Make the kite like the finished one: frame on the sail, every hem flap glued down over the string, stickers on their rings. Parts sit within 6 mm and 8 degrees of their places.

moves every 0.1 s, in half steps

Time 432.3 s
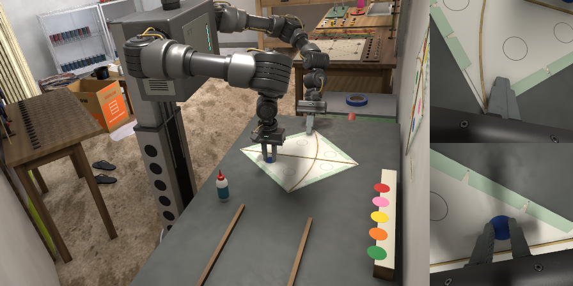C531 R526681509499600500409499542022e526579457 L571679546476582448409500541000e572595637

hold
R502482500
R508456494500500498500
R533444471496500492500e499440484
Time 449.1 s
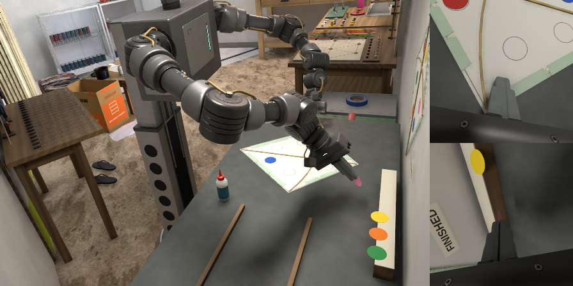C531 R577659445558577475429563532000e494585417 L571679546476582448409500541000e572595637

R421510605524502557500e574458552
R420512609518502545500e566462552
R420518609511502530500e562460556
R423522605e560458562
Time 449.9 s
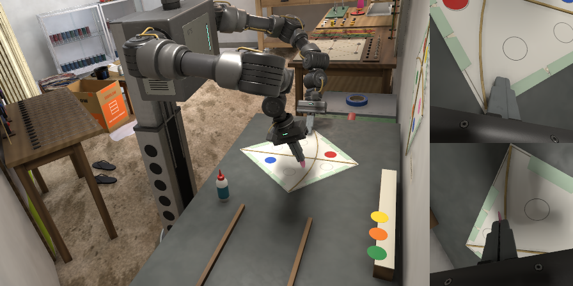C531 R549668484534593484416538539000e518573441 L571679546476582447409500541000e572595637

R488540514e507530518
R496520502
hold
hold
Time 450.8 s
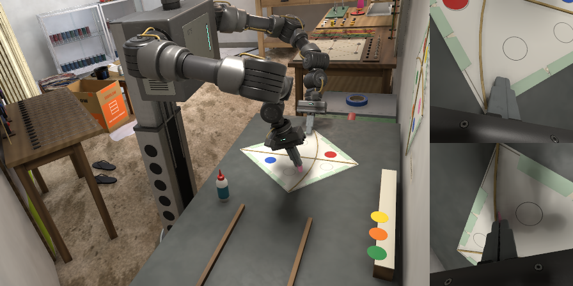C531 R548672485534593484416537540000e519578443 L571679546476582448409500541000e572595637

R474512509
R472510513502500506500
R474510513506500512500
R476514511511500522500
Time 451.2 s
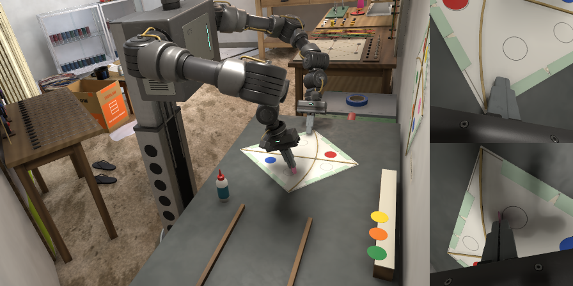C531 R543675487531594486415534540000e519580443 L571679546476582448409500541000e572595637

R480516509513500530500
R486518506515500536500
R490520504515500536500
R494520502513500528500
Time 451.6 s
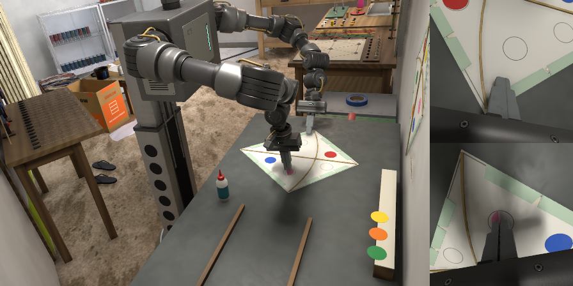C531 R539678488509600496410510542000e516581440 L571679546476582448409500541000e572595637

R498526502511500520500
R504522498504502512500e502508506 L498506500500502500500
hold
R502502500500500500500
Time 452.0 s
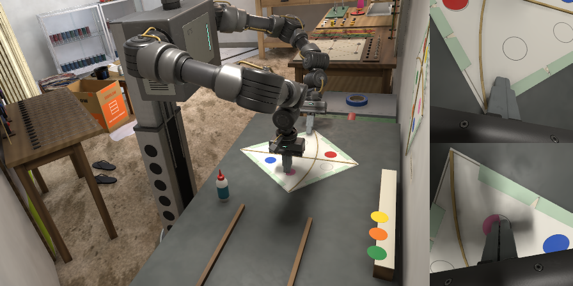C531 R539681489499600501409499542000e516582441 L571679546476582447409500541000e572595637

hold
hold
hold
R500502500500500500522
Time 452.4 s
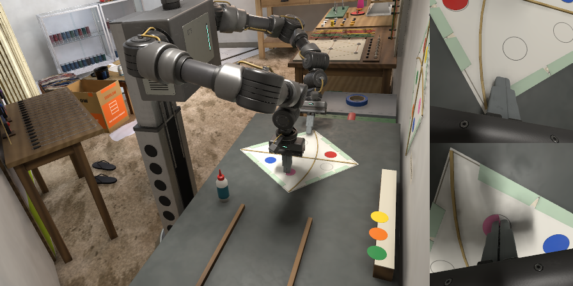C531 R539681489499600501409499542000e516582441 L571679546476582447409500541000e572595637

hold
hold
hold
R502504498
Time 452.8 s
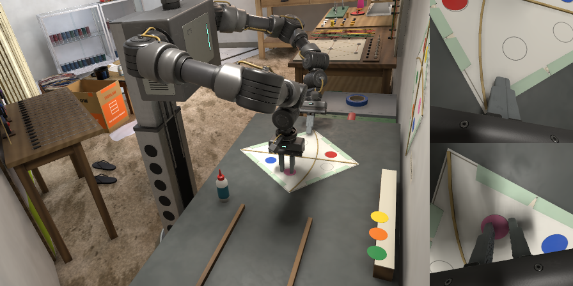C531 R539681489499600501409499542022e516582441 L571679546476582447409500541000e572595637

hold
hold
R494504502
R488502504
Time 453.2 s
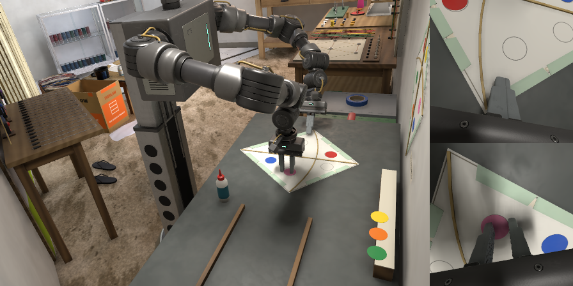C531 R539681489499600501409499542023e516582441 L571679546476581447409500541000e572595637

R486494506
R494486502
R508482498
R516488493
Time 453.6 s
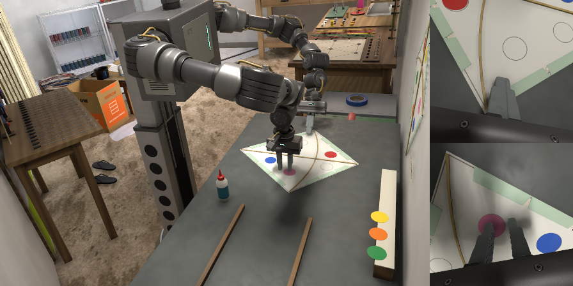C531 R537679490499600501409499542022e516581440 L571679546476581447409500542000e572595637

R518500491
R516512491
R510518496
R504518498
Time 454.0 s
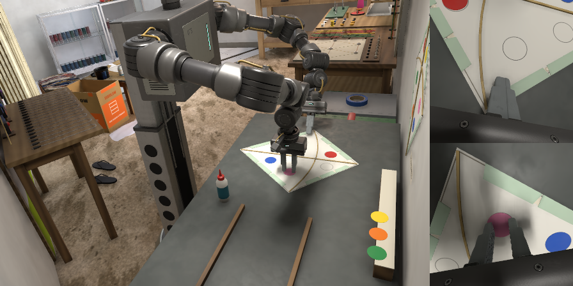C531 R540680488499600501409499542022e516582440 L571679546476581447409500542000e572595637

R502512500
hold
hold
R502480498500500500500
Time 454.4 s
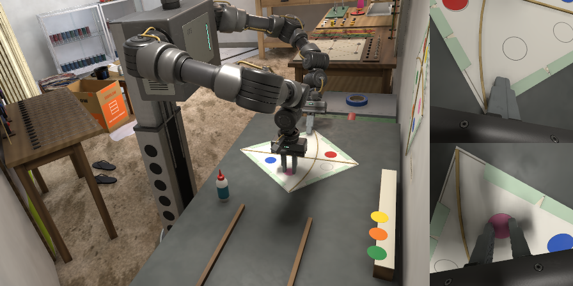C531 R540681488499600500409499542022e516582441 L571679546476582447409500542000e572595637

R506454490498500498500
R525440459496500488500
R544446427491500478500e477450459
R561456400487500472500e468452451
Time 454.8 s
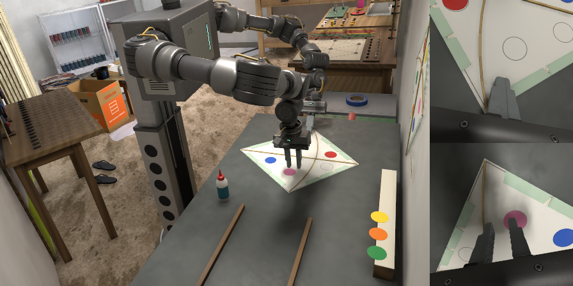C531 R544672483505600498409505542022e514574435 L571679546476581447409500542000e572595637

R570462386485500468500e460460445
R574468379483500463500
R574470377481500459500
R574474375478500453500
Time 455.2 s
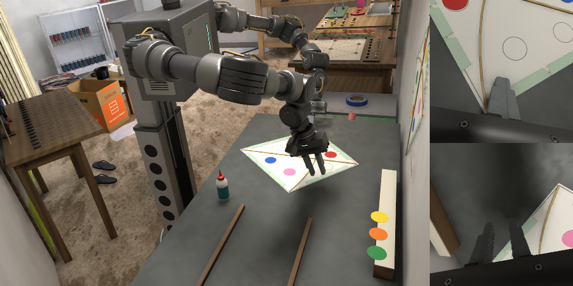C531 R558664460528595487414531540022e505569424 L571679546476581447409500542000e572595637

R576476375476500449500e436514444
R574480377474500445500e434522446
R570482384474500443500e434530452
R557486404478500451500e447532466
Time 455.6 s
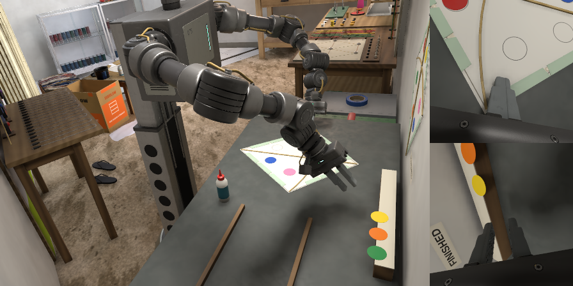C531 R573660434559576473431565532022e492573414 L571679546476582447409500542000e572595637

R540488427483500463500e467524481
R523492461489500476500e486514492
Re492512496
hold
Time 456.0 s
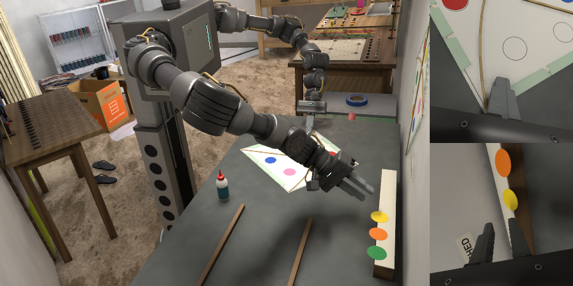C531 R580657422574558466448582524022e487576411 L571679546476582447409500542000e572595637

hold
hold
R502518494496498492500
R500534486493498482500e482552499
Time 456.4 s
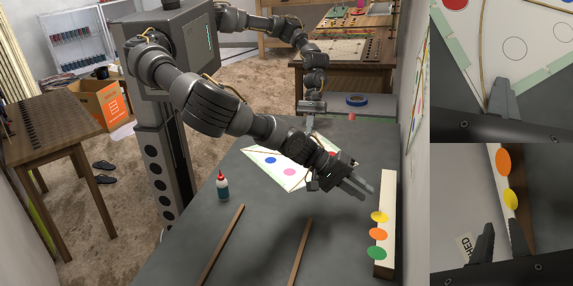C531 R580658421576556466449583523022e487578411 L571679546476581447409500542000e572595637

R495548478489500476500e476580503
R495548474489502474500e478590511
R501540478489500478500e487578516
R511528482493500484500e491558516
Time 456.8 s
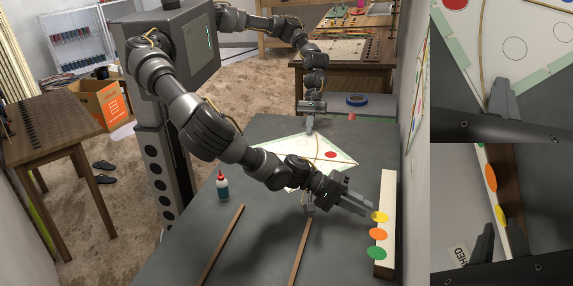C531 R580668417583541462463591517022e483594413 L571679546476582447409500542000e572595637

R522514485e498538514
R522510487498500498478e500524510
R516502491
hold
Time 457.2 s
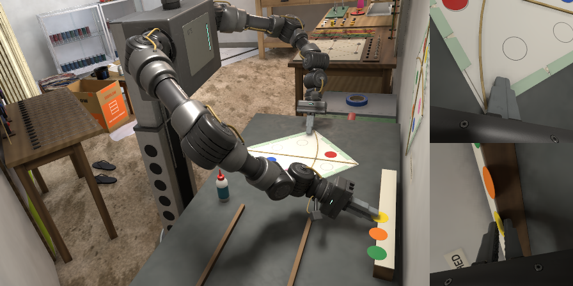C531 R583670414584537461466593515010e483599415 L571679546476582447409500542000e572595637

hold
hold
hold
R502492500
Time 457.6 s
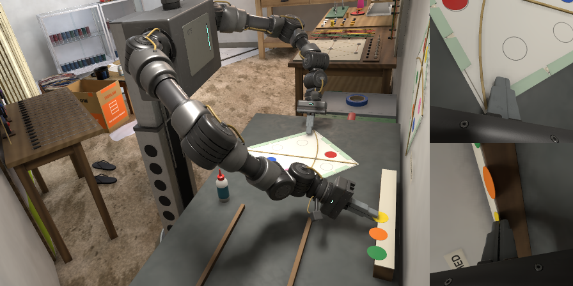C531 R584670414584538461466593516000e483599415 L571679546476582447409500542000e572595637

R504482500
R506474500
R506466500
R508458500
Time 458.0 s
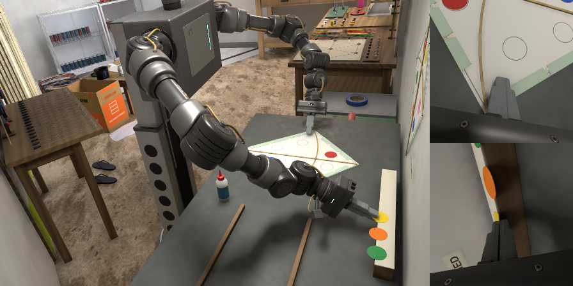C531 R584669414583541462463591517000e483598414 L571679546475582448409499542000e572595637

R508450498 L498506502
R508446500
R492486506500498502500
R484488513507498516500
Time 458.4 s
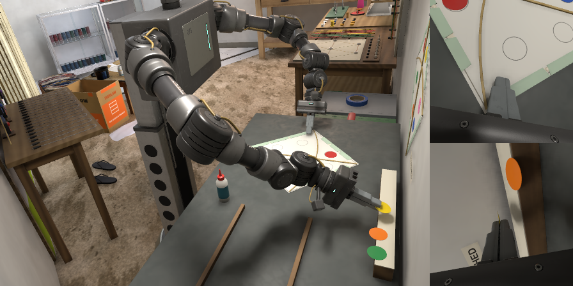C531 R585661414584538462465592516000e482594412 L571679546476581447409500542000e572595637

R471486527513500530500
R478486553517500539500e510446490
R490496572520498545500e553442514
R499502582522498549500e585434537
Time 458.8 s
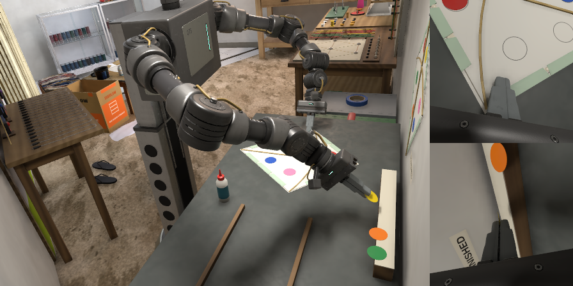C531 R581659426570565470441576527000e484584411 L571679546476582447409500542000e572595637

R499506598524500555500e604440559
R498506616524502559500e615458582
R496510634522502555500e611476594
R497514638517502543500e597492599
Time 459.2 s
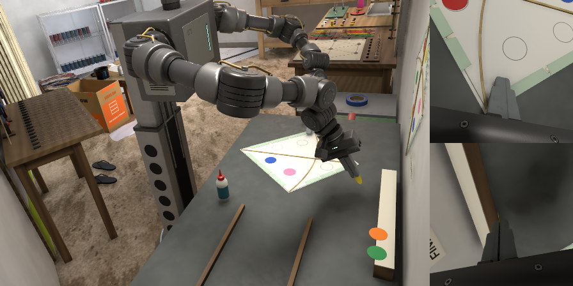C531 R581660449542589482419546537000e504575425 L571679546476581447409500542000e572595637

R499518638511502526500e579506593
R500522636504502512500e567516592
R500526628
R502528624
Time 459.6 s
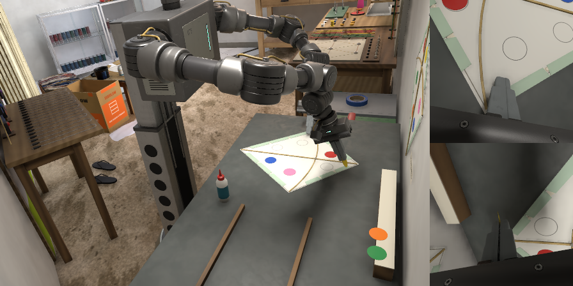C531 R581664477534593484416538539000e519578443 L571679546476581447409500542000e572595637

R501536588
R500548550
R500538514
R500520504
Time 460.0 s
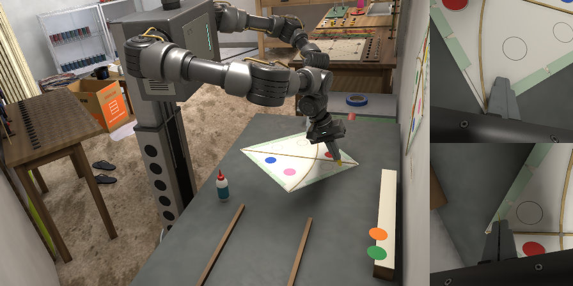C531 R581671486534593484416538539000e523584453 L571679546476581447409500542000e572595637

hold
hold
hold
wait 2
R500498498
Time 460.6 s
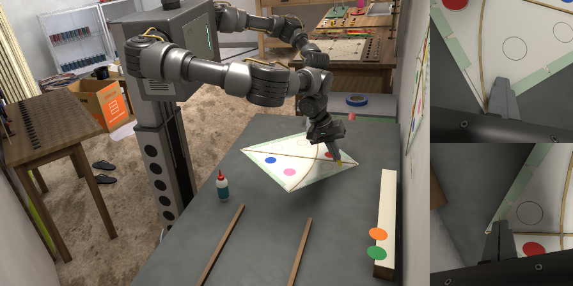C531 R581672486534593484416538539000e523584453 L571679546476581447409500542000e572595637

hold
hold
hold
R500508498
R496516498
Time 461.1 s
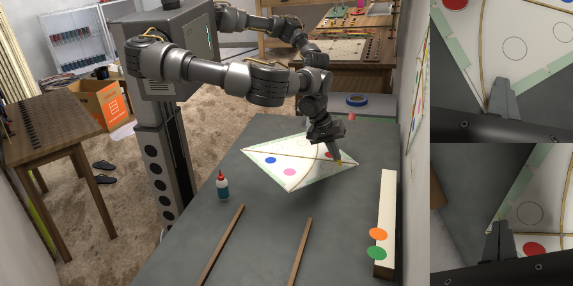C531 R581672486534593484416538539000e522584452 L571679546476581447409500542000e572595637

R484518505
R474512511502500502500
R472510513504500506500
R474510511504500512500
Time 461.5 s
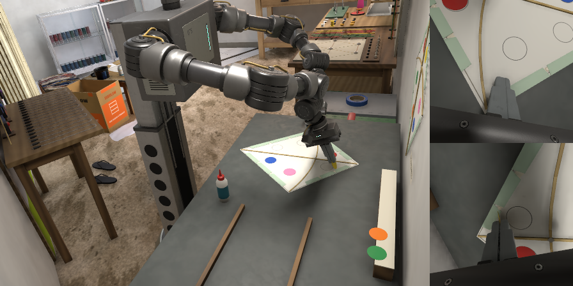C531 R577674487533593485415536539000e522587451 L571679546476581447409500542000e572595637

R476514511509500522500
R482516511513500530500
R486518506515500536500
R490520504515500536500
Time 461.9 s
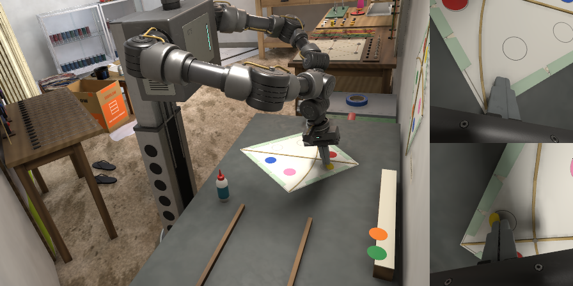C531 R572678489515599493410516541000e523588455 L571679546476581447409500542000e572595637

R494520502513500528500
R496518502511500520500
hold
R498506500502500504500
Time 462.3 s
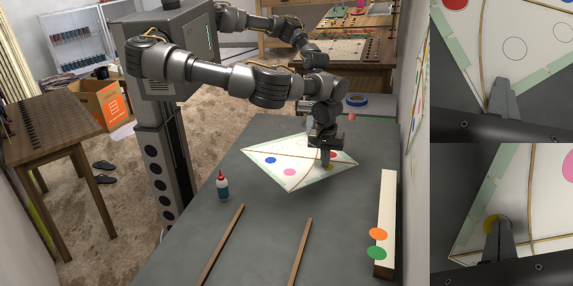C531 R572680490500600500409500542000e525589460 L571679546476581447409500542000e572595637

R500504500
hold
hold
R500500500
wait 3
R502500500500500500522
hold
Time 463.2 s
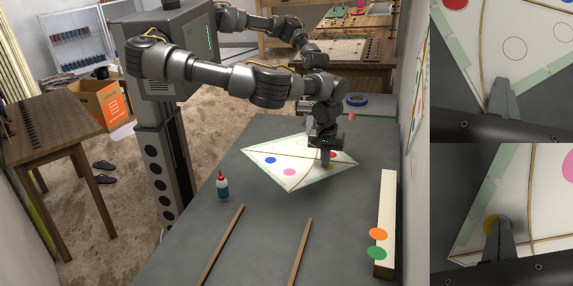C531 R571681490499600501409499542000e525589460 L571679546476581447409500542000e572595637

hold
hold
hold
hold
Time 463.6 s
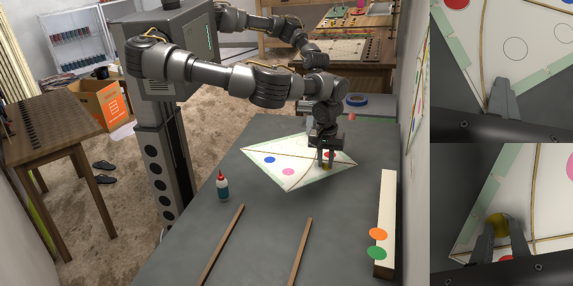C531 R572681490499600501409499542022e525589460 L571679547476582447409500542000e572595637

R498502500
R490504504
R484500505
R490490504
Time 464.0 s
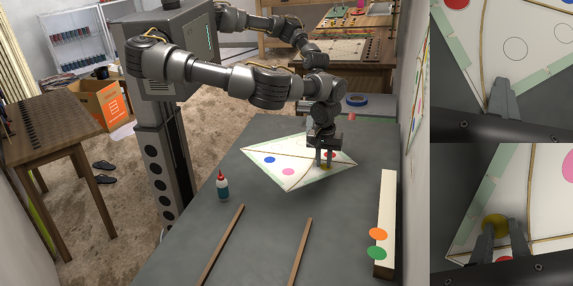C531 R570681491499600500409499542022e524589459 L571679547476581447409500542000e572595637

R500484500e506478498
R512484496
R516492491
R518504489
